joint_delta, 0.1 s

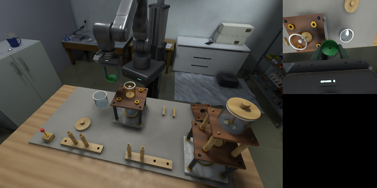R joints -21 22 99 0 59 -2, 458 81 261, 0 0 -100, 39 -92 0, 55. Torso joints 473. Base. Camera 837 521 655, -62 -41 -67, -57 82 2

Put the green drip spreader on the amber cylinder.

R440484469504547558490 B500500500
